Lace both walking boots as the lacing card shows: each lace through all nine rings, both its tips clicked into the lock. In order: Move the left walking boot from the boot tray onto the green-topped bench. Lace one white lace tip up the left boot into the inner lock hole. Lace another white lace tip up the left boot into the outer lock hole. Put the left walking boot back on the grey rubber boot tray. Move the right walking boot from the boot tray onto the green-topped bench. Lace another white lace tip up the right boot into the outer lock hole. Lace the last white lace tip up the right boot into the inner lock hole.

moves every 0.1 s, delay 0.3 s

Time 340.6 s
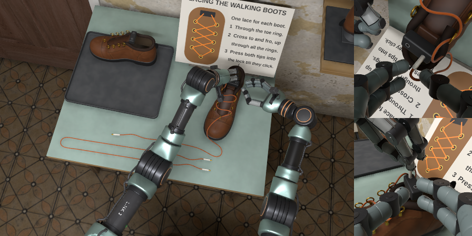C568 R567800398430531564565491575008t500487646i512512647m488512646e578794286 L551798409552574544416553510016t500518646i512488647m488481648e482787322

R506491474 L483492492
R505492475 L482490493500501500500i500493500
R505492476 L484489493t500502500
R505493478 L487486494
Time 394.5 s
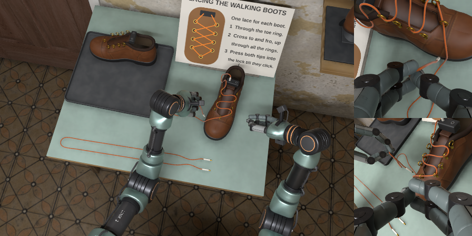C568 R565789362440561552580542543000t500494645i512503646m488503646e580809279 L521807386548581534495541409000t500505646i512498647m488498647e471815314

Rm500499500
Rt500494503i500507502m500507503
Rt500476507i500525505m500519506
Rt500450506i500545506m500546506
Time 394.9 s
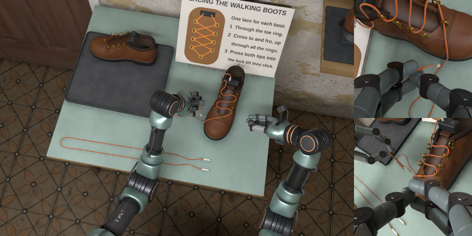C568 R565789362440561552580542543000t500494645i512503646m488503646e580809279 L521807387548581534495541409000t500505646i512498647m488498647e471815314

Rt500444500i500562499m500552502
Rt500458495m500551494
Rt500475493i500528493m500531493
Ri500511496m500517495
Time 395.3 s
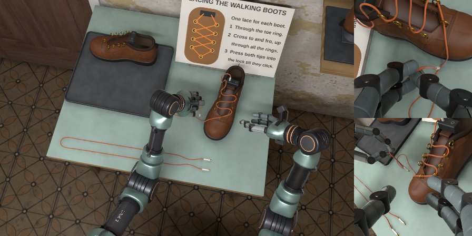C568 R565789362440561552580542543077t500450653i512545653m488542654e580809279 L521807387548581534495541409000t500505646i512498647m488498647e471815314

hold
Rt500497499
hold
R499499499t500504500i500497500m500497500
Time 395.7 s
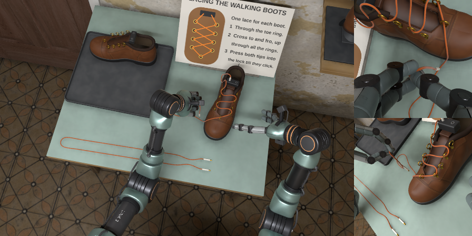C568 R565789362440561552580542543126t500426646i512573647m488573647e580809279 L521807387548581534495541409000t500505646i512498647m488498647e471815314

R497501500501500502500t500513500i500488500m500488500
R493504501503501503500
R489509502504501506500t500510499i500490499m500490499
R483514504506502509500t500507499i500490499m500490499
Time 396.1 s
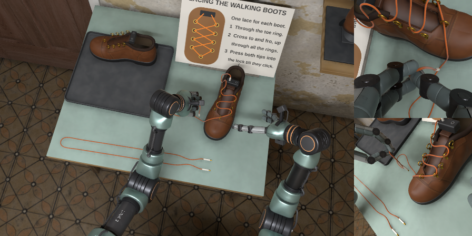C568 R565789362439560552579543543122t500430646i512569647m488569647e580810278 L521807387548581534495541409000t500505646i512498647m488498647e471815314

R480517505508502511500t500506500i500489500m500489500
R478518504509503513500t500505500i500489500m500488500
R478518501509504516500t500506500i500488498m500488498
R478518498509506518500t500507500i500489494m500488494
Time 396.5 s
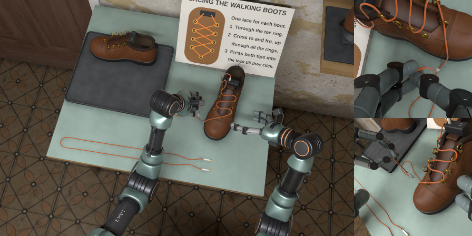C568 R560794364436551557576547545098t500441645i512556647m488556646e577816276 L521807387548581534495541409000t500505646i512498647m488498647e471815314

R480516496509507518500t500508500i500488489m500487488
R484513495509507516500t500509499i500487486m500487486
R490508496506505511500t500509495i500489490m500489490
R495504497503503507500t500509491i500490494m500490495
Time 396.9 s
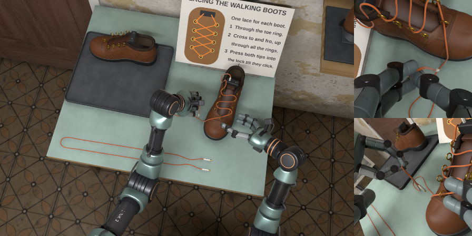C568 R550802365431524569567558547072t500449645i512539641m488538641e568834264 L521807387548581534495541409000t500505646i512498647m488498647e471815314

Rt500510488i500491498m500491498 L500496499
Rt500512489i500487500m500488500 L500492498501501498500
Rt500510493i500488500m500489500 L501485498501501495500
Rt500507496i500495500m500495500 L501479498500501493500
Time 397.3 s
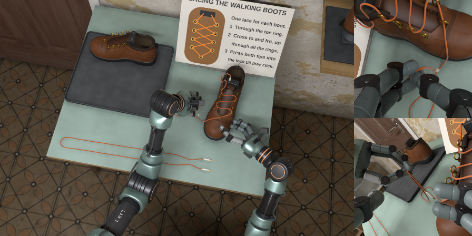C568 R547804364433512573563562547049t500460639i512527631m488526631e564839259 L521807387548581534495541409000t500505646i512498647m488498647e471815314

Rt500505499i500495500m500495500 L502475498500502492500
Rt500505500 L502474497500502493500
Rt500509500m500498500 L504477496499502494500
Rt500507500 L507479495498502496500
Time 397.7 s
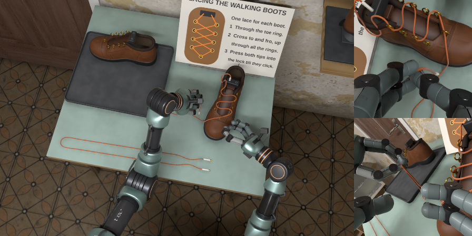C568 R547804364433512573563562547027t500472629i512516631m488516631e563840258 L521800386554577533497541409000t500505646i512498647m488498647e470814316

Rt500506500 L510482495497502498500
Rt500505500 L511483494496502499500
Rt500501499i500500499m500499499 L512485494495502500500
Rt500502499i500498499m500498499 L512486494496502500500
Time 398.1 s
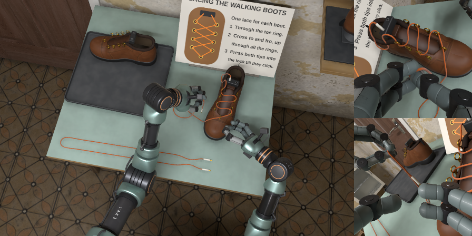C568 R547804364433512573563562547016t500480630i512513631m488514631e563840258 L524791385561574530497540408000t500505646i512498647m488498647e469809319

Ri500500499m500499500 L511486494496501501500
Rt500503499i500498499m500498499 L510487494497501501500
Rt500502501i500501501m500501501 L508489495498501500500
Rt500501501i500501501 L505493497498501500500
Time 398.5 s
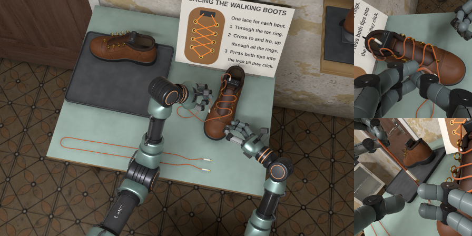C568 R547804364433512573563562547012t500484629i512512630m488513630e563840258 L529785382561576523494533406000t500505646i512498647m488498647e473800321

L502496498
hold
hold
L499499499
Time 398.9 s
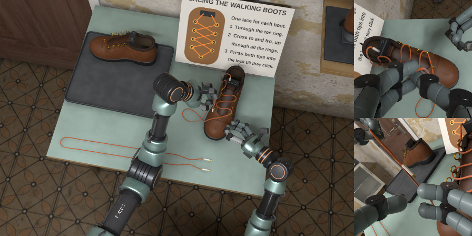C568 R547804364433512573563562547011t500485630i512513631m488513631e563840258 L532782381561577520493530405000t500505646i512498647m488498647e475796321

hold
hold
hold
hold
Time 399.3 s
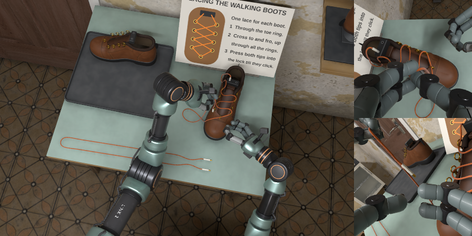C568 R547804364433512573563562547011t500485630i512513631m488513631e563840258 L532782381561577520493530405000t500505646i512498647m488498647e475797321

R498500500
R496500502
R493500505
R490500508
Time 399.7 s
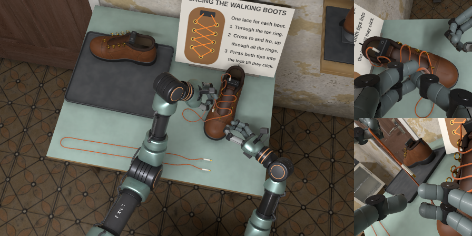C568 R547804364433512573563562547011t500485630i512513631m488513631e563840258 L532782381561577520493530405000t500505646i512498647m488498647e475797321

R489501510
R488501511
R489501510
R490500508
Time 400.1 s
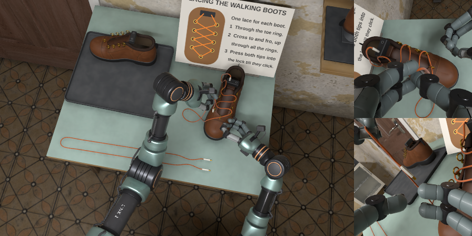C568 R544804368433512573563562547011t500485630i512513631m488513631e560838261 L532782381561577520493530405000t500505646i512498647m488498647e475797321

R493500505
R496499503
hold
hold
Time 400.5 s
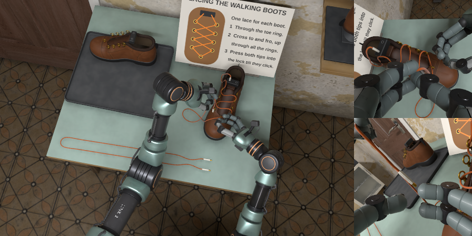C568 R540805372433512573563562547011t500485630i512513631m488513631e556837263 L532782381561577520493530405000t500505646i512498647m488498647e475797321

hold
hold
hold
hold
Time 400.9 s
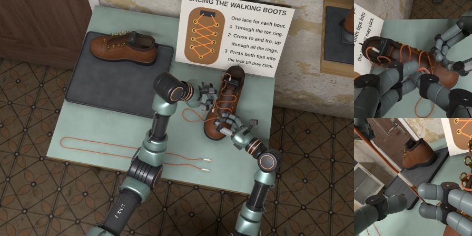C568 R540805372433512573563562547011t500485630i512513631m488513631e556837264 L532782381561577520493530405000t500505646i512498647m488498647e475797321

hold
R498499500
R496500502500500501500
R493500504499500501500
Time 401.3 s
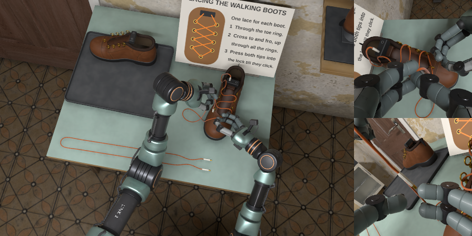C568 R540805372433512573563562547011t500485630i512513631m488513631e556837264 L532782381561577520493530405000t500505646i512498647m488498647e475797321

R492500504499499501500
R494499502
R497500501499500500500
hold
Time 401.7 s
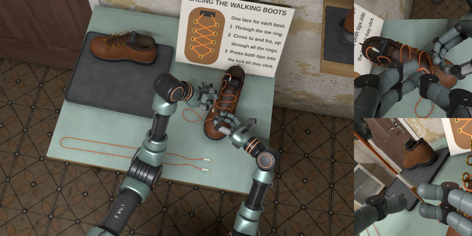C568 R537806374432512573562563547011t500485630i512513631m488513631e554836265 L532782381561577520493530405000t500505646i512498647m488498647e475797321

hold
hold
hold
hold
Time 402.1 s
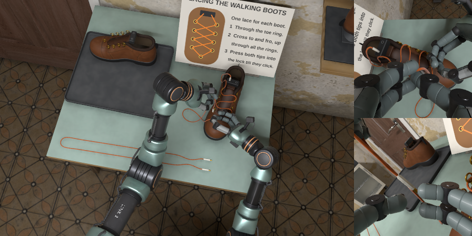C568 R537806375432513573562563546011t500485630i512513631m488513631e554835265 L532782381561577520493530405000t500505646i512498647m488498647e475797321

R498499500501500502500
R496500502501499503500
R494501504501499502500
R494500505501499502500
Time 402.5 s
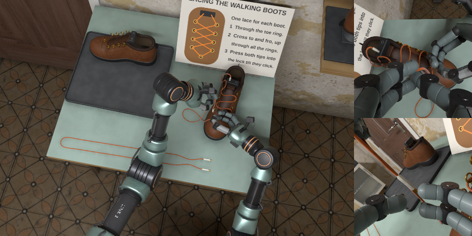C568 R537806375432511573561564547011t500485630i512513631m488513631e554836265 L532782381561577520493530405000t500505646i512498647m488498647e475797321

R494500504
R495499503
R497499502
hold
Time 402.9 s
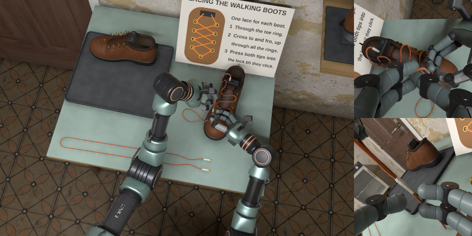C568 R534806377431509572558565548011t500485630i512513631m488513631e553835266 L532782381561577520493530405000t500505646i512498647m488498647e475797321

hold
Rt500504500i500496500m500495500
Rt500505500i500495500
Rt500505500i500495500m500495500
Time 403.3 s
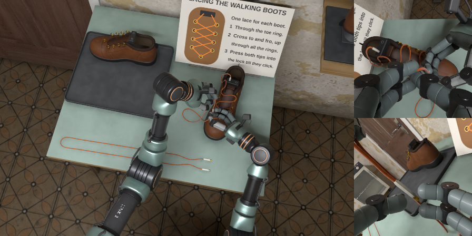C568 R534806378431509572559565548011t500485630i512513631m488513631e552834267 L532782381561577520493530405000t500505646i512498647m488498647e475797321

R499499499t500504500i500495500m500494500
Rt500504500i500495500
Rt500504500
Rt500501499i500499499m500499499
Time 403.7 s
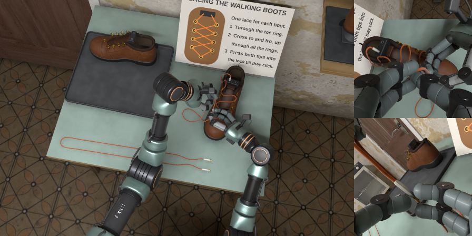C568 R534806378431509572559565548000t500491630i512508631m488508631e552834267 L532782381561577520493530405000t500505646i512498647m488498647e475797321

Rt500502497i500497497m500498498
Rt500503496i500496496
Ri500496497m500498498
Rt500503498i500496498m500497499
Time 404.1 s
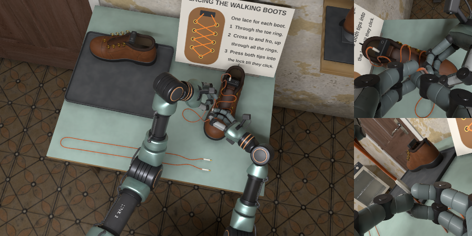C568 R533806378431509572559565548000t500492630i512506631m488504630e552834267 L532782381561577520493530405000t500505646i512498647m488498647e475797321

Rt500502500i500497500m500499500
Ri500497499 L497500500
Rt500502499 L494501501
L490503502
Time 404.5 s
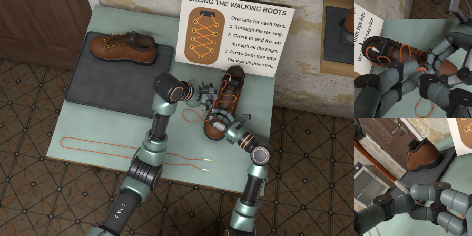C568 R533806378431509572559565548000t500493628i512506630m488503629e552834267 L532782381561577520493530405000t500505646i512498647m488498647e475797321

L487505503t500491496i500507497m500507497
L486506503t500498498i500500499m500500499
L487505503t500512500i500486500m500486500
L491503502t500521499i500481499m500480499
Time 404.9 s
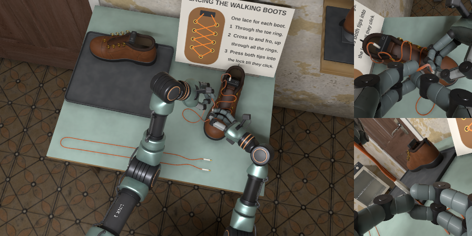C568 R533806378431509572559565548000t500493629i512506631m488503630e552834267 L528784382561577520493530405000t500505646i512498647m488498647e472798322

L495501501t500522500i500477499m500477499
L498499500t500513500i500485500m500485500
R501499498 L498497499501500499500t500505500m500493500
R502498496496501497500 L493494499502500496500
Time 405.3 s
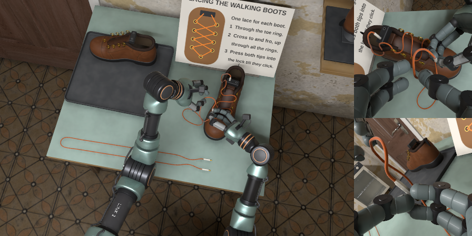C568 R533806378431509572559565548000t500493629i512506631m488503630e552834267 L524785384561577520493530405017t500519645i512485646m488484646e470800323

R503497493492501494500 L487490499503500494500
R504495491485502490500 L481486500504500492500
R506495489480502486500 L480484500506501491500
R507494488476503484500 L486488497512505495500
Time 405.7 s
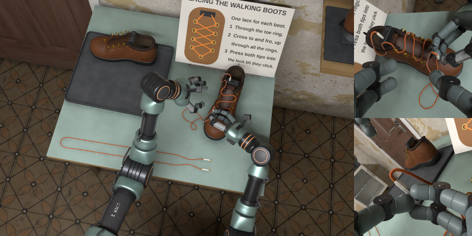C568 R534806377432515572561565544000t500493629i512506631m488503630e552834267 L522783384564573522494533406036t500527645i512474647m488474646e466801324

R507493488475503483500 L495493494518510500500
R506493490477503485500 L506500490524514507500
R505494492480503487500 L513504488528516511500
R503495494486502491500 L518507486529517514500
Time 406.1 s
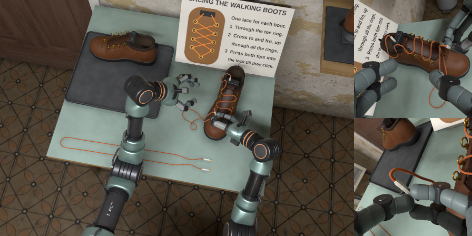C568 R537805372441551563575562520000t500493629i512506631m488503630e552825275 L516779384572564528491548413036t500527645i512474647m488474646e459806324

R501497496492501494500 L518508487526515513500
L518512488519511511500
L517517490511507509500
R500499499 L517520492504503507500
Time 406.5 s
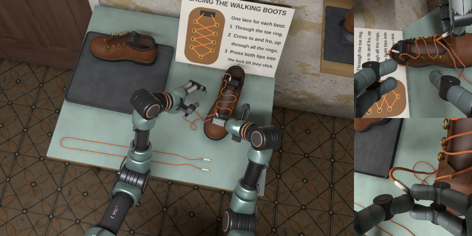C568 R538804369451570552583555505000t500493629i512506631m488503630e551816282 L522781379569562537464574443036t500527645i512474647m488474646e467812318

L517520494500500505500
L514516496498499505500
L512514497497500505500
L511512498497500504500
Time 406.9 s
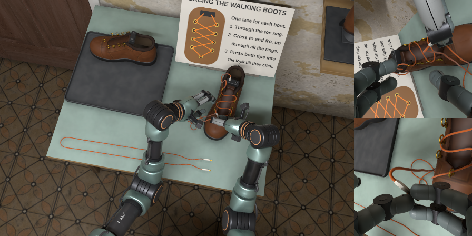C568 R538804369451571551584554504000t500493629i512506631m488503630e551815282 L528788376566564539454575453036t500527645i512474647m488474646e474816312

R500499499 L510511499497500504500
L507509500497500503500
L504504499498500502500
L502502499
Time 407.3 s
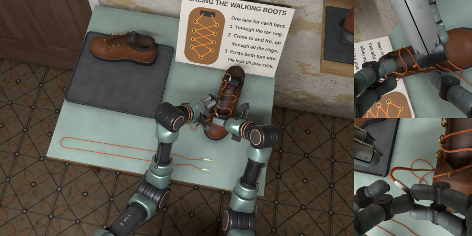C568 R538804369451571551584554504000t500493629i512506631m488503630e551815282 L533795375561570537450571450036t500527645i512474647m488474646e480816308

hold
hold
hold
Lt500492500i500508500m500508500
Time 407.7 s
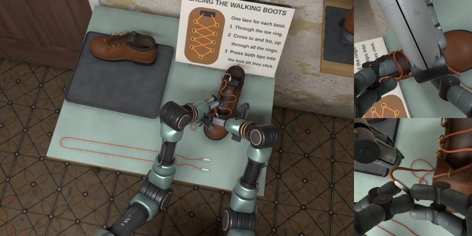C568 R538804369451571551584554504000t500493629i512506631m488503630e551815282 L535797375559572535448568448036t500527645i512474647m488474646e482816307

L499499499501500500500t500499500i500501500m500501500
Lt500495499i500504499m500503499
Lt500495500i500505500m500504500
Lt500496500i500505500m500504500
Lt500496501m500503501
Lt500496500i500505500m500504500
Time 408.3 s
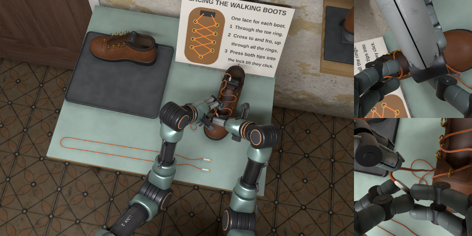C568 R538804369451571551584554504000t500493629i512506631m488503630e551815282 L535797375559572536448568449028t500523645i512478646m488478646e482816307

Lt500495500m500504500
Lt500495500i500505500m500505500
Lt500495500i500505500m500504500
Lt500495500i500505500m500504500
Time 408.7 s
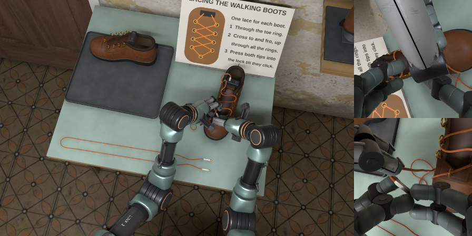C568 R538804369451571551584554504000t500493629i512506631m488503630e551815282 L535797375559572536448568449016t500516645i512484647m488483646e482816307

Lt500495500i500505500m500505500
Lt500495500i500505500
Lt500495500i500505500m500505500
Lt500495500i500505500m500505500
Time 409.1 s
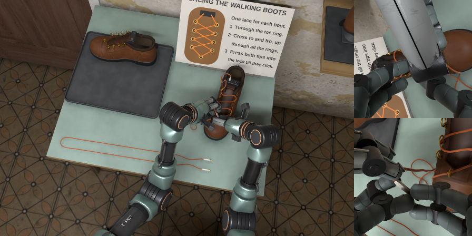C568 R538804369451571551584554504000t500493629i512506631m488503630e551815282 L535797375559572536448568449005t500510645i512490647m488488646e482816307

Ri500498499 Lt500495500i500505500m500505500
Rt500501500i500499500 Lt500495500i500506500m500505500
Rt500499500i500501500m500501500 Li500507499m500505500
Rt500498500i500502500m500502500 Li500504498m500505500
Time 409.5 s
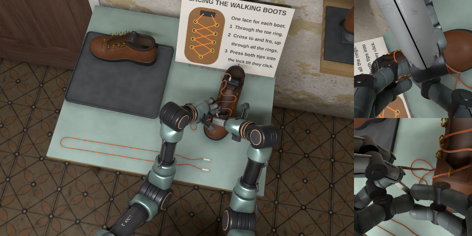C568 R538804369451571551584554504000t500493629i512506631m488503630e551815282 L535797375559572536448568449000t500506646i512493648m488493647e482816307

Rt500496500i500504500m500504500 Lt500494497i500507497m500503499
Rt500495500i500505500m500505500 Lt500490496i500510496m500505497
Rt500495500i500505500m500507501 Lt500488494i500511495m500506496
Lt500491496i500509496m500504498
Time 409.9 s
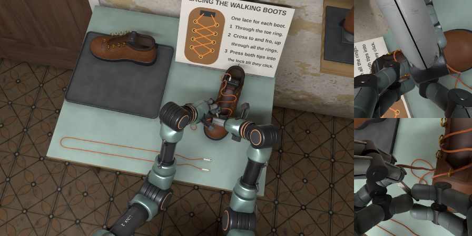C568 R538804369451571551584554504000t500491629i512507631m488504630e551815282 L535797375559572536448568449000t500505647i512494648m488496648e482816307

Rt500499500 Lt500494498i500507498m500503499
Rm500502500 Li500506498
hold
R501499497 L500498498t500494497
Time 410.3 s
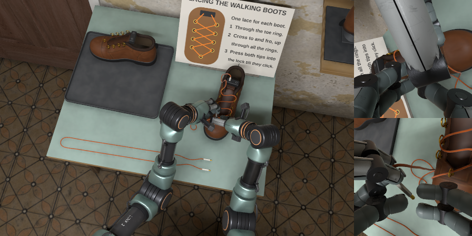C568 R538804369451571551584554504009t500486629i512512631m488511631e551815282 L535797375559572536448568449000t500504646i512496648m488496647e482816307

R504500495 L500497498499499498500
R509502492501499498500 L500492498495497494500
R514504491502497495500t500501500 L501487497490495489500
R520506492504494491500 L502481496485494484500
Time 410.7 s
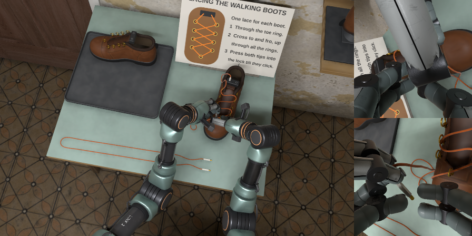C568 R539804369451571551584554504009t500486630i512512631m488512630e551816282 L535797375560572536448568449000t500504647i512496648m488496647e482816306

R525507495506492487500 L503478496482492481500
R527508496507491484500 L503477496481491479500i500506497
R529509497508490482500 L503477495480491478500
R529509497508489482500 L503476494480492478500
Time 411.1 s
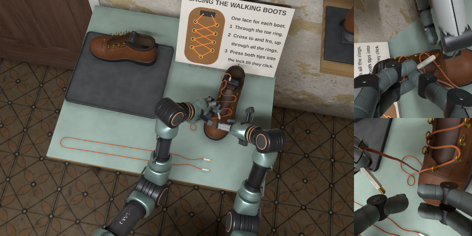C568 R546807366455573551588546511009t500487630i512512631m488512630e554818280 L536791374569567529464566434000t500504647i512496648m488496647e479815310

R529509497508489482500 L503476494480492478500
R529508497508490482500 L503476494480491478500
R527505499508491484500 L503477495481491479500t500493497m500504498
R525495502507492487500 L504477495481491479500t500494498i500506498
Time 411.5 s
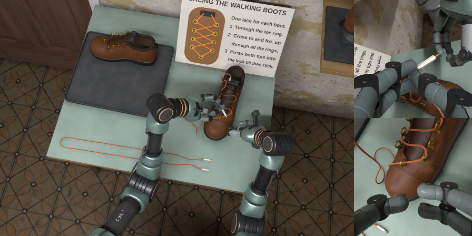C568 R558811364467578553594521528008t500487629i512512631m488512630e558820279 L537781372583552520491549413000t500503646i512496648m488496647e473814314

R523483506506494490500 L504477494480491478500
R518467511505497495500 L504477494480492478500m500503499
R515458514 L504477494480492478500
R511463512502500500500 L504477494481491479500
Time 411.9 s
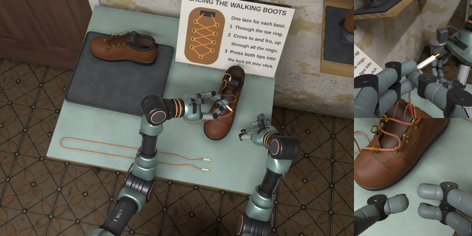C568 R569811364477579557591497541008t500487629i512512631m488512630e563821277 L539772370593532520513520403000t500503647i512496648m488497647e469816315

R507473508502501501500 L504476493481491479500
R503486503 L504473492483492480500
R501494500 L504469492485493482500
L503462492490494486500
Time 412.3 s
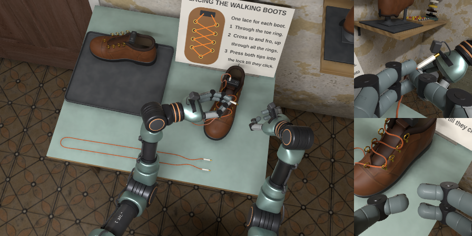C568 R575797369478577560590493543008t500487629i512512631m488512630e570810282 L541762368596511525527485405000t500503647i512496648m488496647e470820311

L502455491495495490500
L501450490498496492500
L500448489499497493500
L500447489500497494500
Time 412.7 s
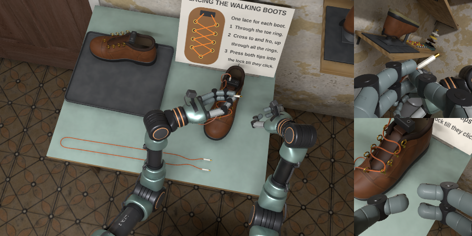C568 R576795370478576561591493542008t500487629i512512631m488512630e571807283 L542745365594494534529460413000t500503647i512496648m488496647e478818308

L500448490500497494500
L501450490500498494500
L501455491500498495500
L500465493500498496500
